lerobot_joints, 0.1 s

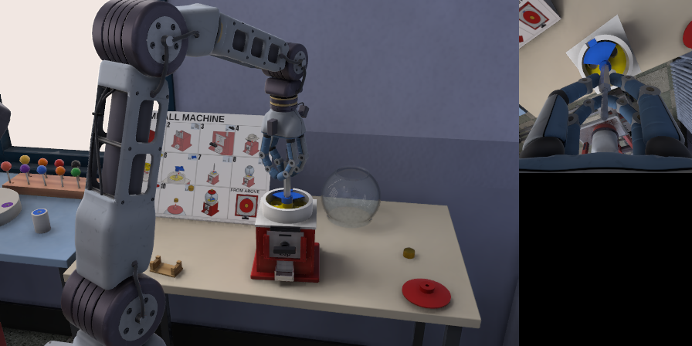R joints 27 10 101 0 69 88, 745 -214 253, 0 0 -100, -42 -91 0, 9, tips 18 -13 146, 18 12 146, -18 5 144, -18 -7 144. Torso joints 271. Base. Camera -308 -373 728, 89 18 -41, 19 -98 -1
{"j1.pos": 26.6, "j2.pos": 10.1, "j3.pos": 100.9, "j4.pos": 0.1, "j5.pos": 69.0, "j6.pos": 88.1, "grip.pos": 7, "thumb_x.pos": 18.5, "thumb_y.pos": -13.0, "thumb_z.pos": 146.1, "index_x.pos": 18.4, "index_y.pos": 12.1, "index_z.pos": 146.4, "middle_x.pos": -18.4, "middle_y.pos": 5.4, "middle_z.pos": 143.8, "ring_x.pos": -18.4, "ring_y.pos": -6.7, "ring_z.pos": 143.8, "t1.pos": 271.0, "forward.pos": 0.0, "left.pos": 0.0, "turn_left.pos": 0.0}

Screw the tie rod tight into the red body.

{"j1.pos": 25.6, "j2.pos": 10.4, "j3.pos": 100.6, "j4.pos": 0.1, "j5.pos": 69.1, "j6.pos": 117.0, "grip.pos": 0, "thumb_x.pos": 18.5, "thumb_y.pos": -5.1, "thumb_z.pos": 143.1, "index_x.pos": 19.4, "index_y.pos": -0.4, "index_z.pos": 141.4, "middle_x.pos": -18.4, "middle_y.pos": 1.0, "middle_z.pos": 141.9, "ring_x.pos": -18.4, "ring_y.pos": -2.3, "ring_z.pos": 141.8, "t1.pos": 271.0, "forward.pos": 0.0, "left.pos": 0.1, "turn_left.pos": 0.0}
